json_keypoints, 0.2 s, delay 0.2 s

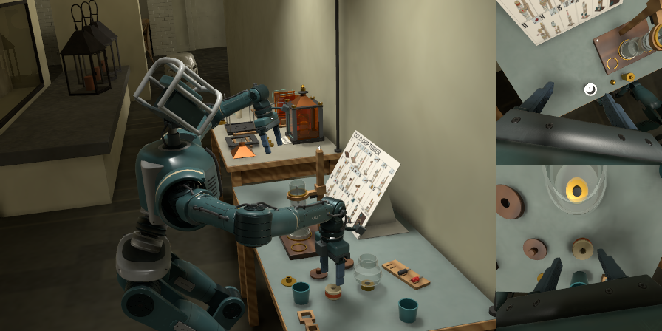R 435 -334 68, 0 0 -100, 28 -96 0, 67. L 400 277 268, 20 -15 -97, -61 -79 0, 92. Base. Camera 49 -1575 897, 12 93 -35, 99 -16 -7
{"right": {"points": [435.2, -334.0, 188.4, 422.8, -292.0, 68.6, 446.6, -375.4, 68.3]}, "left": {"points": [376.3, 294.7, 384.6, 365.7, 232.6, 268.1, 434.0, 321.3, 268.4]}, "base": [0.0, 0.0, 0.000]}

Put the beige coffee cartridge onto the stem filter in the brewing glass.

{"right": {"points": [435.7, -334.9, 182.8, 423.7, -293.2, 62.8, 447.4, -376.5, 62.8]}, "left": {"points": [376.5, 294.8, 385.1, 365.9, 232.8, 268.6, 434.2, 321.5, 268.9]}, "base": [0.1, -0.1, 0.000]}
